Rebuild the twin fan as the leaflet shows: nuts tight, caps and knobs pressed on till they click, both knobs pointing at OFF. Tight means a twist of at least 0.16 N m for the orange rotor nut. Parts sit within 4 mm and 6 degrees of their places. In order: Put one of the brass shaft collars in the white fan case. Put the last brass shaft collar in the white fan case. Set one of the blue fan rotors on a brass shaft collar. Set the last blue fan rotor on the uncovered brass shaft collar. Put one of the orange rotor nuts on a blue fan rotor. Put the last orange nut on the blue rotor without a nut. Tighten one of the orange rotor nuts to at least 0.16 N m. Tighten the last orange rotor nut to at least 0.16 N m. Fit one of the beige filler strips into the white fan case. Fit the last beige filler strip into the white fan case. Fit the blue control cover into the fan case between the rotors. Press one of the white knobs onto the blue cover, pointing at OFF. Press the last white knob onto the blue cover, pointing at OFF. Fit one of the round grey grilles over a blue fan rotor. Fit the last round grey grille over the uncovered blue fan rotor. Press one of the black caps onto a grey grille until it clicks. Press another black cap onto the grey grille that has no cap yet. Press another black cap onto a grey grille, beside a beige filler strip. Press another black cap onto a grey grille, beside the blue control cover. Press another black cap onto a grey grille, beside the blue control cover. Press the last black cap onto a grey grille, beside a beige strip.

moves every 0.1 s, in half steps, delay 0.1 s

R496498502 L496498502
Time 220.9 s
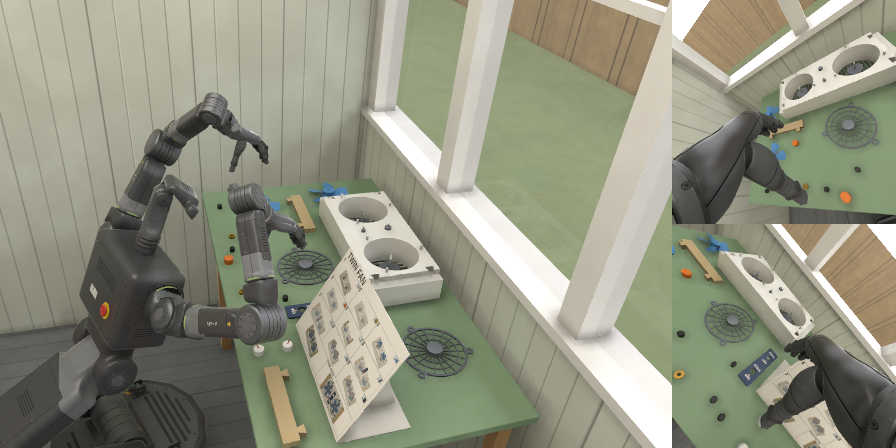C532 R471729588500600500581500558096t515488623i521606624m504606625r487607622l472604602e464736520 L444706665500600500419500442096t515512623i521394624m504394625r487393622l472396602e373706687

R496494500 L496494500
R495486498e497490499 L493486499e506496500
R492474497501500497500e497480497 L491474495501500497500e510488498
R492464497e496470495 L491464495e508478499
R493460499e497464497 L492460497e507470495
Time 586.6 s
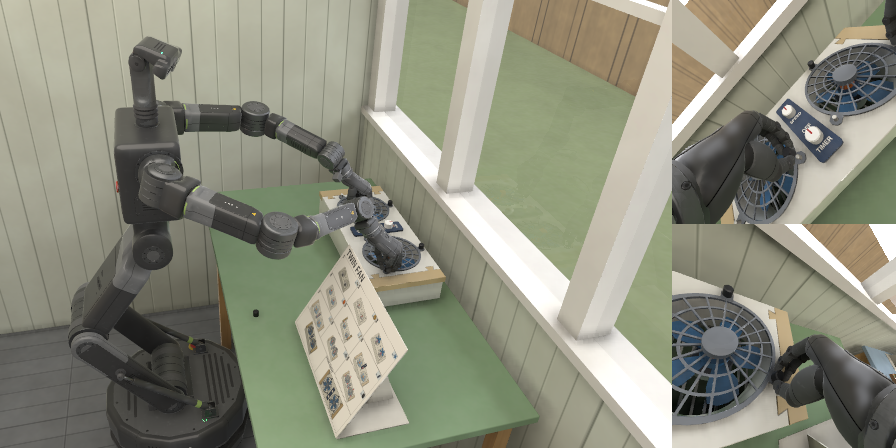C532 R553765618500600500597500475007t515535624i525559625m506553625r490543556l478542550e470707571 L534756687500600500400500500008t516464624i524440625m506442625r490457556l478458551e441694726

Lt501480492
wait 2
R497496499t501510497i498492497m500498499 L494504502500498500500
R497500499t500501500i500499500m500499500 L494512502
R497502499t500499500i500501500m500501500 L494518500
Rt500499500i500502500m500502500 L498518501
Rt500499500i500502500m500503500 L498516501
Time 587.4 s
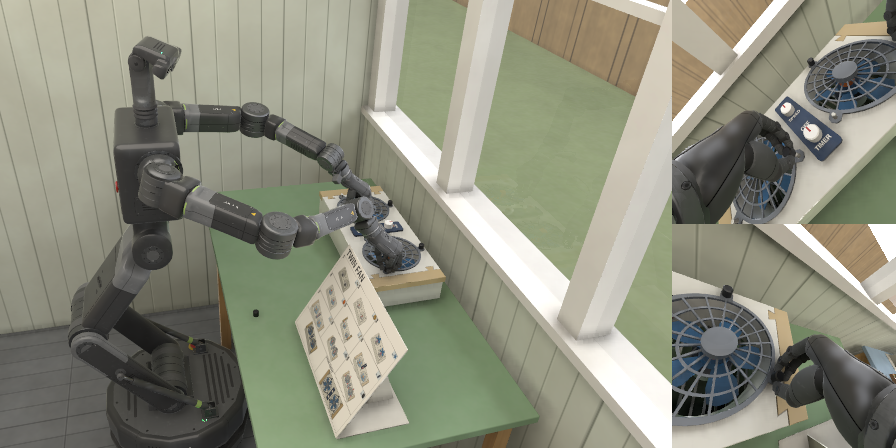C532 R553765618501600500597499475009t515532624i525560626m506554625r490543556l478542550e470707571 L533758687500600500400500499008t516464624i524440625m506442625r490457556l478458551e441695726

Rt500498500i500503500m500504500 L498514501
Rt500492500i499508500m500513500r500499504l501498502 L496512502
Ri500507500r500499503l500498505 L496512502
Rt500496500i499506500r500498506l500499504 L496508502
Ri499501500r500499504l500499506
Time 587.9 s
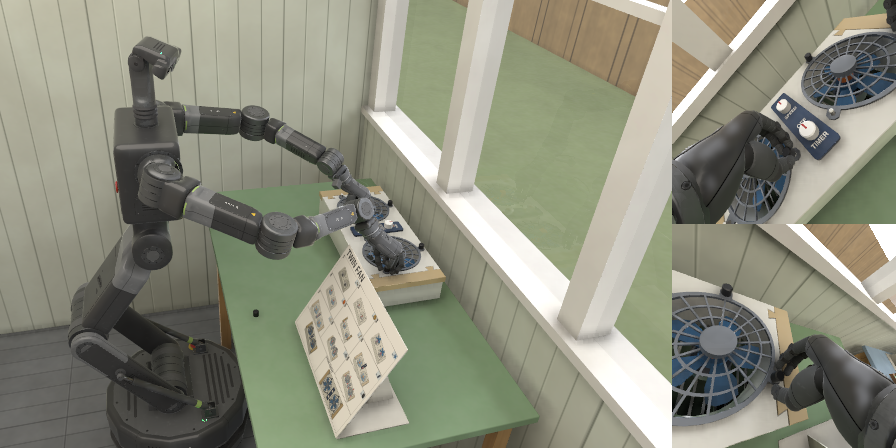C532 R553765618500600500597500475026t515526624i525568625m506566625r490542558l479540553e470707571 L534762687500600500400500499008t516464624i524440625m506442625r490457556l478458551e441698725

Rm500501500
R496496502r500500502
Rr500500502l501500502
Rr500500502
Rr500500502
R497494503
hold
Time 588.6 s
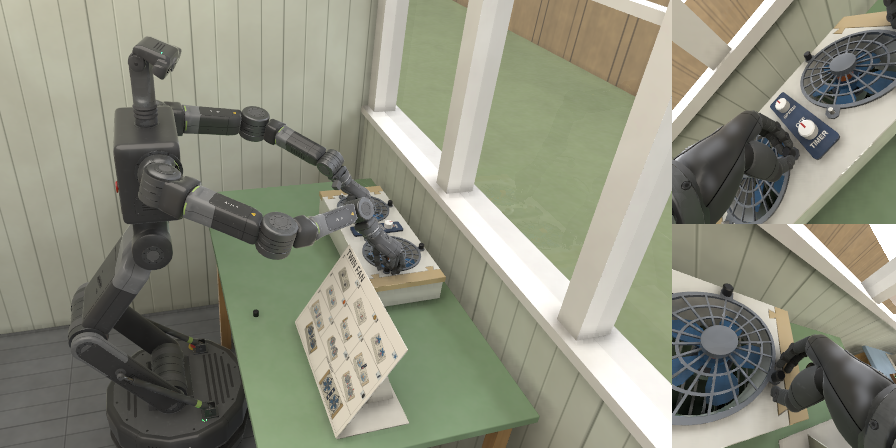C532 R553765618500600500597500475029t515525624i524569625m506569625r490541565l479539560e470707571 L534763687500600500400500499008t516464624i524440625m506442625r490457556l478458551e441698725

hold
hold
R496486502t500499500i500501500m500501500 Lt500481493i497512496
R494472502
R484458502500494500500e499478483
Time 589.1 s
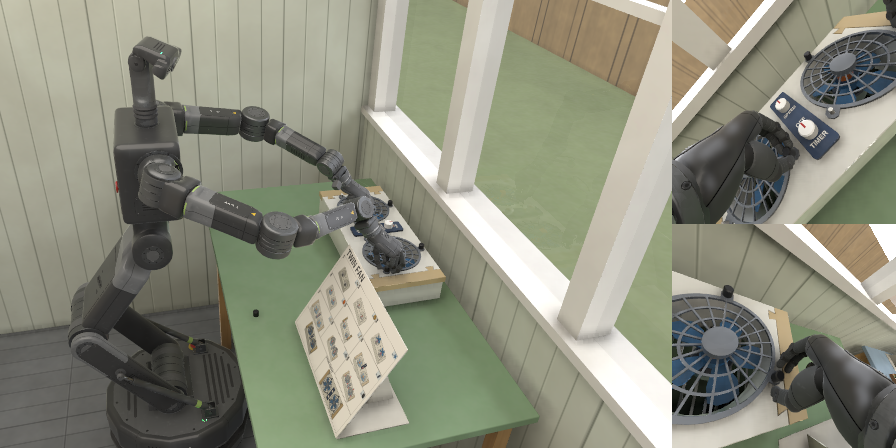C532 R553764618500600500597500475029t515525624i524569625m506569625r490541565l479539560e470707571 L534763687500600500400500499008t515464624i523440625m506442625r490457556l478458551e441698725

R467452503500486500500
R441452503500474500500
R415460505500462500500
R392476502500452500500
R378494499501444502500
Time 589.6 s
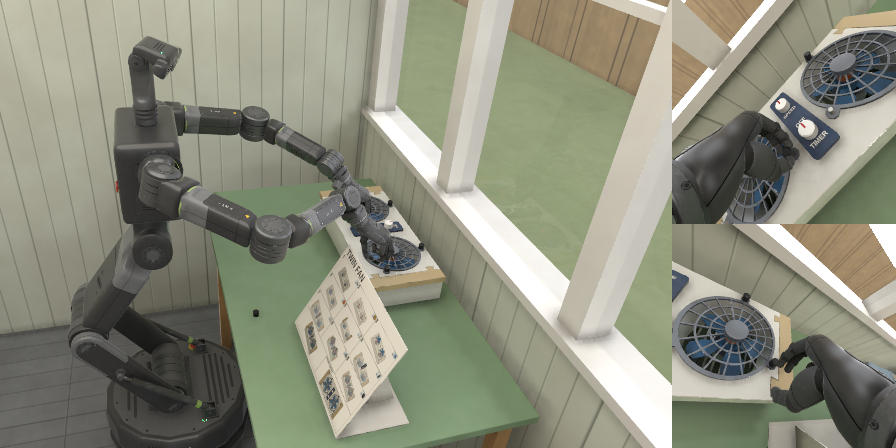C532 R540754619501600500600499495030t515524624i524570625m506569625r490541565l479539560e467702559 L534763687500600500400500499008t515464624i523440625m506442625r490457556l478458551e441698725

R370510496499440503500e442492409
R371518491501438502500e438488415
R370526485501438502500
R371532478501438502500
R373536471501438502500
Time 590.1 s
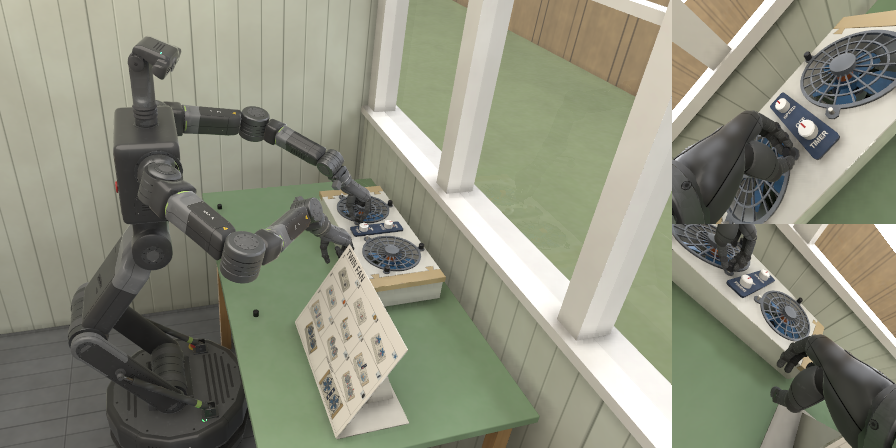C532 R509757616501600500589499545030t515524624i524570625m506569625r490541565l479539560e452700537 L534763687500600500400500499008t515464624i523440625m506442625r490457556l478458551e441698725

R375540466501438502500
R377540460501438502500 L496504502
R379538455500438500500 L496510502
R383538447500440500500 L496514502
R387540443499442503500 L496514502
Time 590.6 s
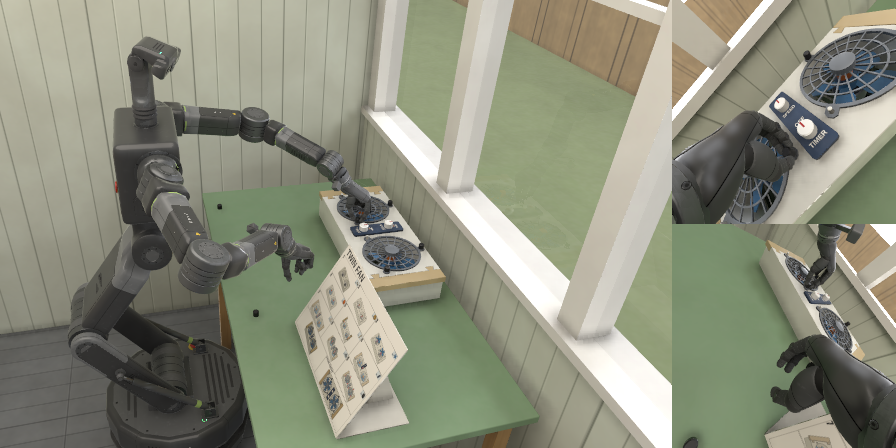C532 R479767606501600500555499584030t515524624i524570625m506569625r490541565l479539560e433696522 L534764687500600500400500499008t515464624i523440625m506442625r490457556l478458551e441699725

R397546446499446503500 L496516502
R409554449501450502500 L494522502
R431562460500462500500
R452566468500472500500 L494518502
R473564481501484502500 L494510502
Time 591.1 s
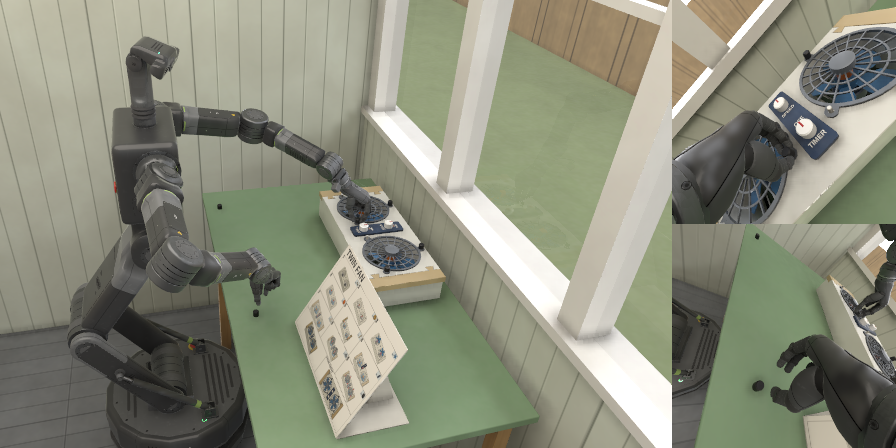C532 R457780594501600500517500598030t515524624i524570625m506569625r490541565l479539560e419691515 L534765687501600500400501499008t515464624i523440625m506442625r490457556l478458551e441700724

R488554492 L494500502
R496536500498498501500 L494496502
R499516503 L494492502
R498504501 L494492502
R496500502
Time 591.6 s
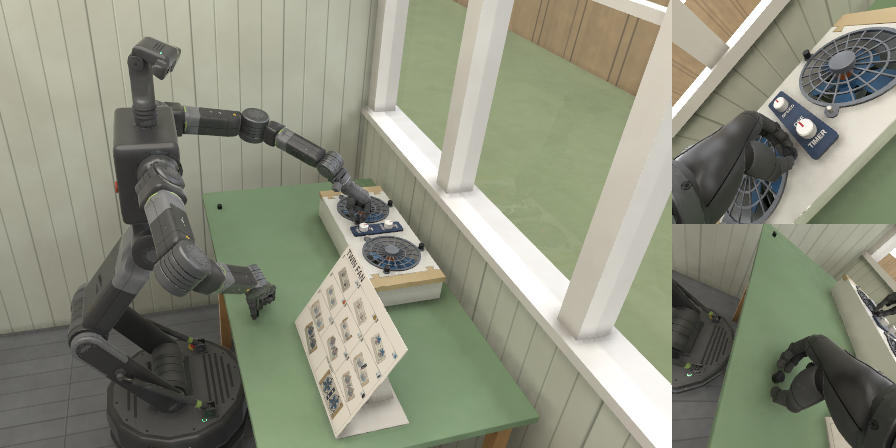C532 R455790592500600500512500599030t515524624i524570625m506569625r490541565l479539560e422694517 L534765687500600500400500499008t515464624i523440625m506442625r490457556l478458551e441700725

hold
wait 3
Lt501482494i498513495m500512494
R499498503
hold
hold
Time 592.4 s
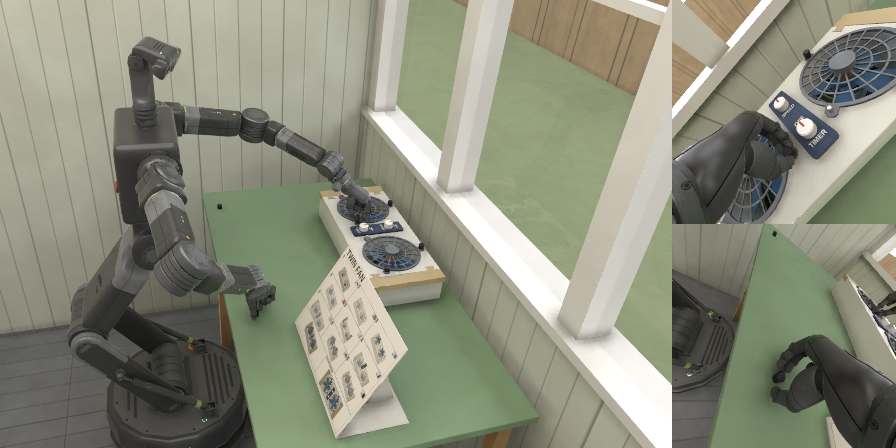C532 R455791592500600500512500599030t515524624i524570625m506569625r490541565l479539560e422694517 L534764687500600500400500499008t515464624i524439625m507441626r490457556l478458551e441699725

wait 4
R497498503t500505500i500495500m500496500 L496496502t500491497i499507497m499506497
L496498502t500499500i500501500m500501500
Ri500495500m500496500 L496500502t500501500i500499500m500499500e504494494
Rt500504500i500495500m500496500 Lt500502500i500498500m500498500e501494497
Ri500495500m500496500 Lt500502500i499498500m500498500
Rt500503500i500494500m500496500 Lt500503500i499498500m500498500
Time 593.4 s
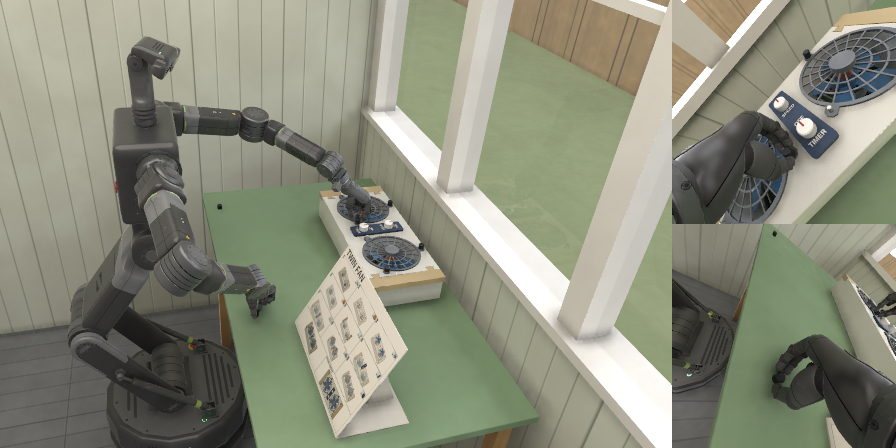C532 R455791592500600500512500599019t515530624i524563626m506564625r490541565l479539560e423694517 L534765687500600500400500499012t515466624i524437626m507439626r490457556l478458551e441699724

Rt500504500i500494500m500496500 Lt500509500i499492500m500492500r500501504l500501501
Ri500494500m500496500 Li500491499m500492499l501502505
Rt500499500i500499499m500496500 Li500495500m500495500r500502507l500501504
R496498502t500504499i499496499m500499500 Li501501500m500499500l500501503
Rt501514496i498493498m500496498r500500499l500500498 Lr500500503l500500502
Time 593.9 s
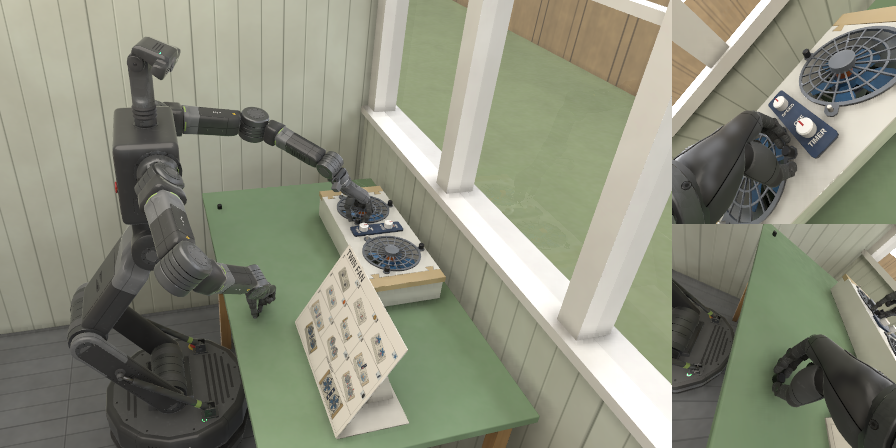C532 R455790592500600500512500599012t515531625i524557626m506559625r490541565l479539560e423695517 L533765687500600500400500499030t515474624i523428625m507431625r490459561l479460555e441699724

R496494502t502522492i498489496m500493496r500500497l500500497 L498490501t500501500i500501500m500499500r500500502
R499488503l501500497 L496480502m500499500r500500502l500500502
R505478507500502500500t502520493i497488495m500492496r500500497l501501497 L489466505500502500500t500501500
R512468514500506500500t502515495i497490496m499493497r500500497 L477456512500506500500r500501501l500500502
R529456527500510500500l500500498 L456452520500510500500l501500501
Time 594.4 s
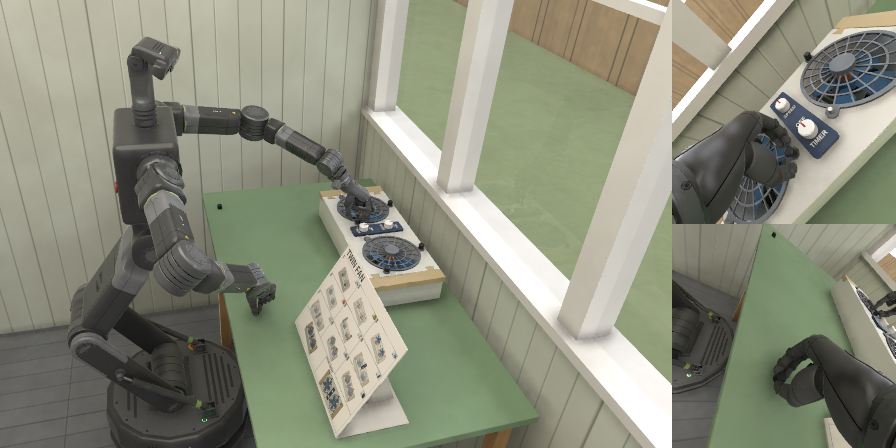C532 R455789593500600500513500599008t514535624i525557626m506559625r490541562l479539556e422694517 L533762687500600500400500499030t515476624i524430625m507430626r490459565l478460558e441697726

R546448542500514500500t503515495r500500497l500500498 L433458532500514500500r500500501l501500501
R565446557500520500500m500493497l500500498 L411468542500520500500e449470601
R578450567500524500500e557516526 L393484549500526500500e432478611
R587454574499528498500r499501498l500501498 L382496554498528501500e422486609
R593456576499528498500 L375506554499530503500e414494601
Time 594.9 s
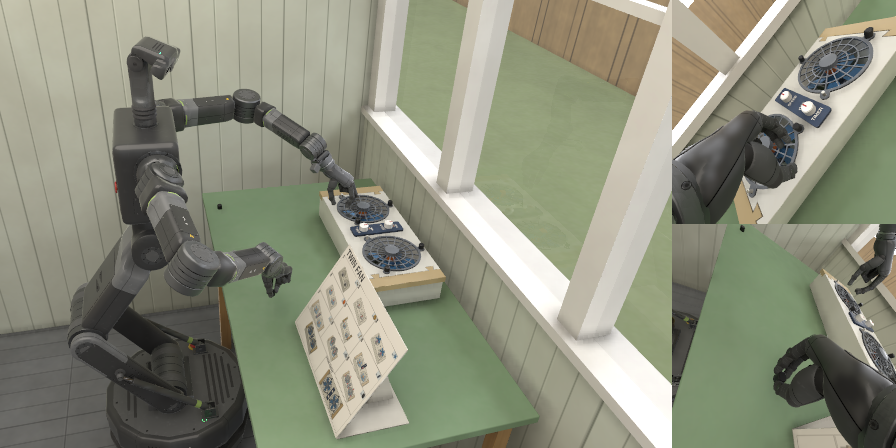C532 R468777603499600500526500597008t515534624i524557626m506558625r491541559l479540553e429696520 L516753695501600501401501513031t515476624i524430625m507430626r490460566l479460559e431690747

R592456579502530499500t503516495 L377510554499528503500e410494590
R593456576502530499500t503517494i497489496m500492496r500501499l500501499 L377516554501528502500
R591456577499530498500t504520493i497488496m500491496 L377520554499528503500
R591456577499528498500t504521492i497487495r500501499 L377526554499530503500
R593456578499528498500t504522492i497486495m500491496r500501499 L377528554499530503500
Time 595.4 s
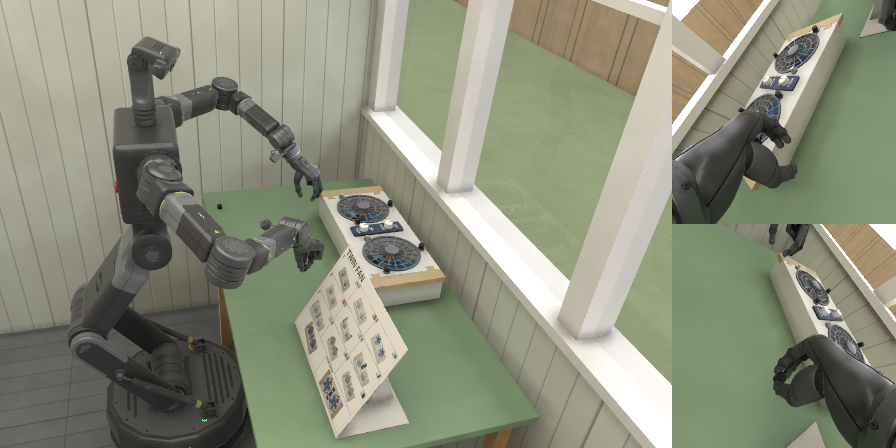C532 R492767622500600500549500587008t515534624i524557626m506558625r490542556l478541551e447701533 L486756708501600501407501536031t515476624i524430625m507430626r490460566l479460559e408690770

R593458578499530498500t503522492e570500584 L378530555500530500500
R592460579499530498500 L377530554500528500500
R593464578501530497500 L377530554499528503500
R595474577501530497500 L379528553499528503500
R595482577501530497500 L381528552501528502500
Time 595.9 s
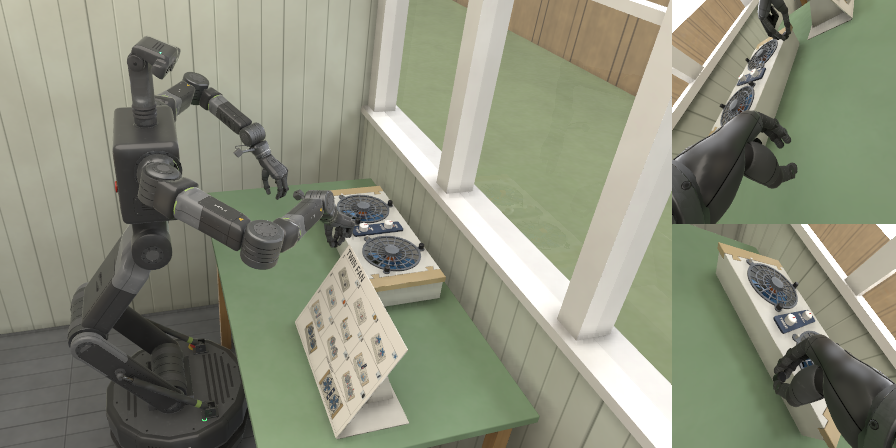C532 R513758640500600500567501574008t515535624i524557626m506558625r490543556l478542551e464702554 L460763720501600500417501556031t515476624i524430625m507430626r490460566l479460559e378691781

R589490573499528498500 L381528552500528500500
R582496566499524498500e532494608 L378530551498528501500
R567500552499520498500 L381530552498528501500
R550500537501516497500 L382530549501528502500
R531504522501510497500 L391532546501526502500
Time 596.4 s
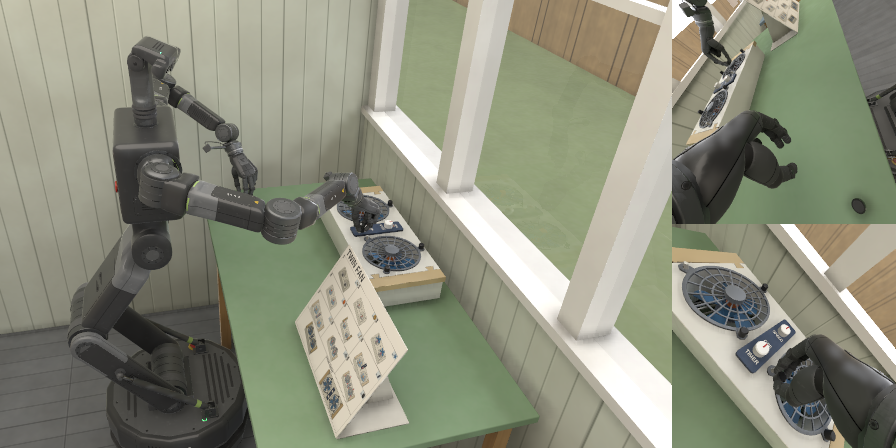C532 R537755660499600500584501555008t515535624i524557626m506558625r490543556l478542551e473701580 L427771734501600499434501575031t515476624i524430625m507430626r490460566l479460559e348690781

R516502506 L407534537501522502500
Rt503515495i498489496m499493497 L432534529501518502500
L454534519501512502500
R499500498e500498500 L476524510500506500500e492506497
Rm500494497 L491512504
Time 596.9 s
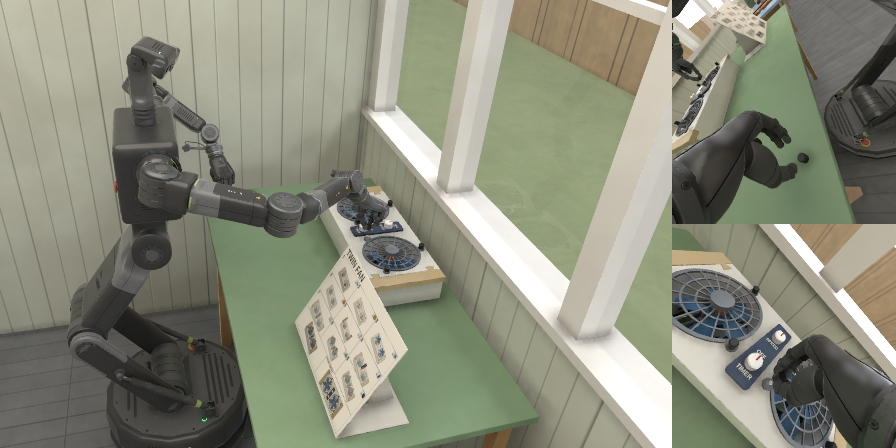C532 R541756663501600500586500551008t515534624i525557626m506558625r490543556l478542551e474702586 L407779743500600500448500586031t515476624i524430625m507430626r490460566l479460559e334688777

hold
hold
hold
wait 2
R500498496
R501500493 L502498495
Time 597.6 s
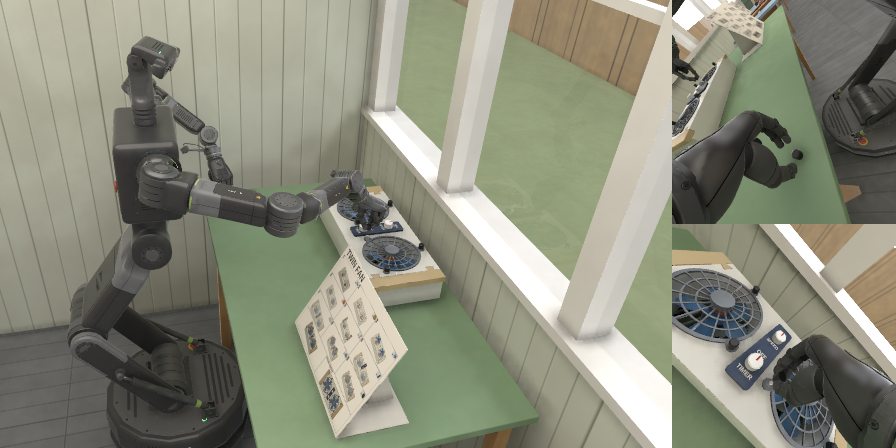C532 R541756663501600500586500551008t515534624i525557626m506558625r490543556l478542551e474701586 L405781744500600500449501586031t515476624i524430625m507430626r490460566l479460559e333689777

hold
hold
hold
R499498498500502500500
hold
hold
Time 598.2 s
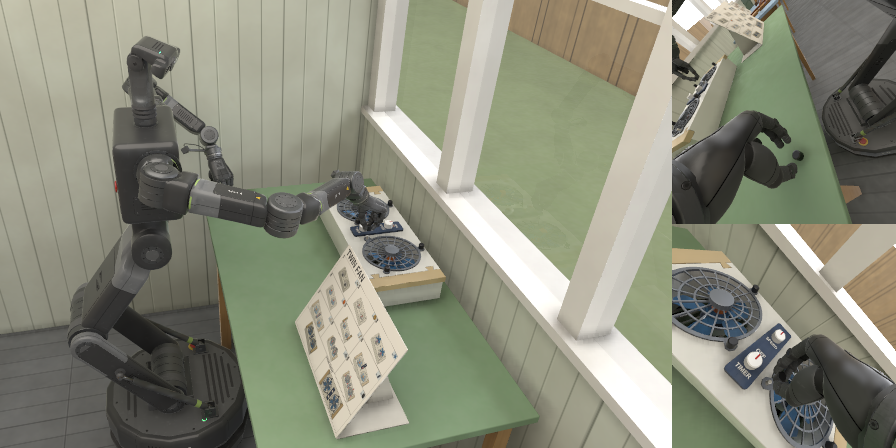C532 R541756662501600500586500551008t515534624i525557626m506558625r490543556l478542551e474701586 L406781744500600500449500586031t515476624i524430625m507430626r490460566l479460559e334689777

hold
R498504501494500500500 L504508494
R494512502487498501500 L507520491
R494518502489498500500 L505530491
R497518499 L502532495
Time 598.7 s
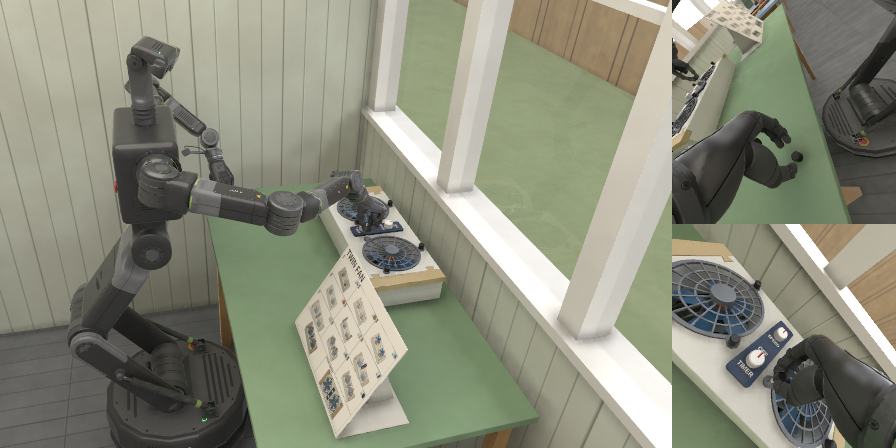C532 R540758663500600495586503551008t515534624i525557626m506558625r490543556l478542551e474701588 L407784743500600500449501586031t515476624i524430625m507430626r490460566l479460559e336689778

R501516497 L498528496
R501514497 L499520498
R499514498 L499514498
R497512499i497488495m500495498 L499510498
R497508499
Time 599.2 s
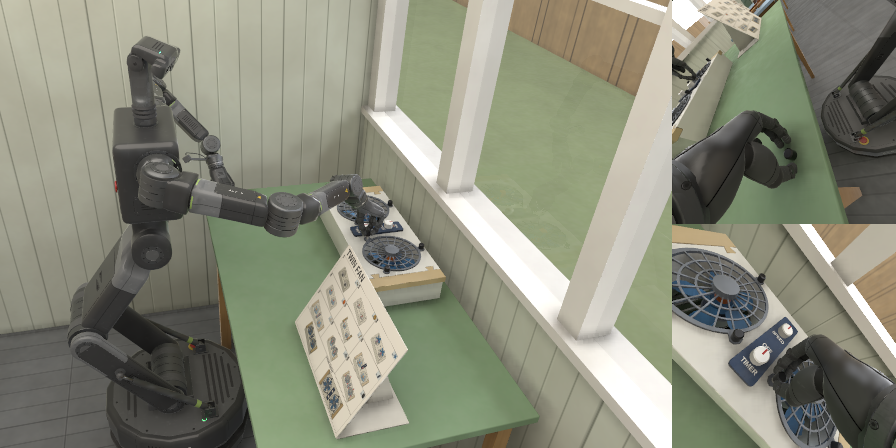C532 R541762663500600494586503551008t515534624i525557626m506558625r490543556l478542551e474703590 L407790742500600500449501586031t515476624i524430625m507430626r490460566l479460559e342690780

hold
hold
hold
hold
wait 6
R497504499 Lt500495500i500505500m500506500
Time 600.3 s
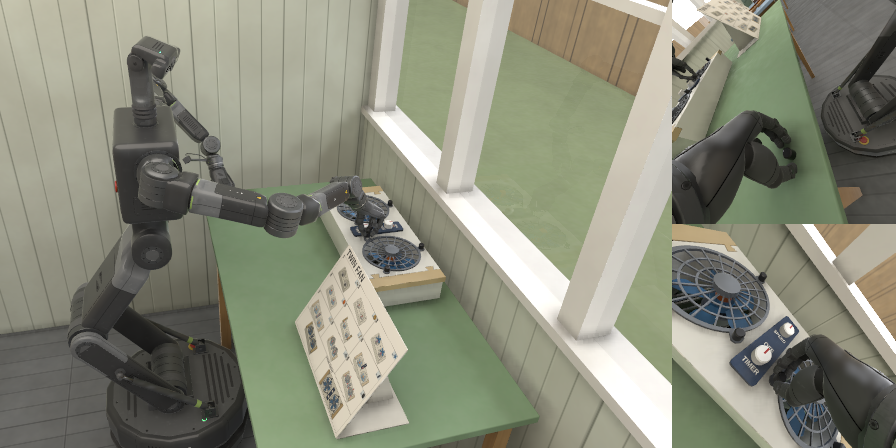C532 R541763663500600494586503551008t515534624i525556626m506558625r490543556l478542551e474704590 L407791743500600500449501586031t515476624i524430625m507430626r490460566l479460559e342690780

R497510499 L498498496503502501500
R497514499 Lt500495500i500505500m500506500
R497514499t504517494i497488495m500493497 Lt500496500i500505500m500506500
R497518499t505520493i496487495m500492497 Lt500496500i500505500m500506500
R497520499t505522492m500491496 Lt500496500i500505500m500506500
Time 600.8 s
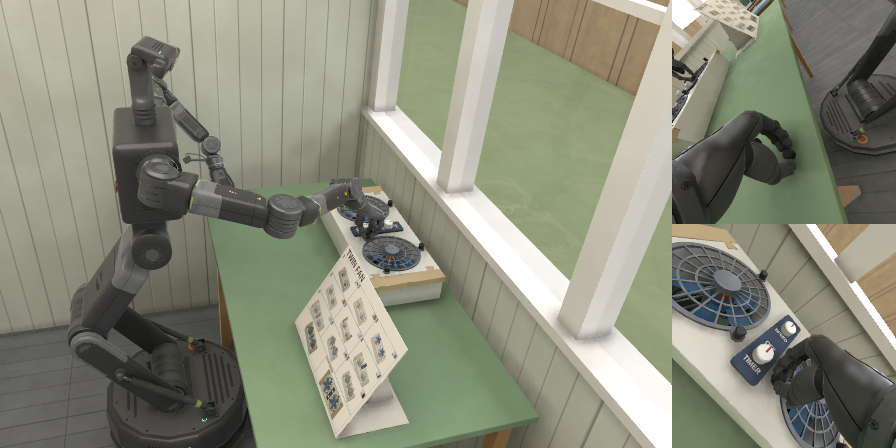C532 R541765663501600494586503551007t514534624i525555625m506558625r490543556l478542551e473705590 L407791742500600501450499586018t515470624i524436626m507437626r490460566l479460559e342691780

Ri497487495 Lt500496500i500505500m500506499
Lt500501500i500506500m500501499
R497508497 Lt500498500i500501500m500503499
R497498497 Lt501488496i499503498m499506497r500500499l500500499
R497494499 Lt502480494i499506497m499509496r500500497l500500497
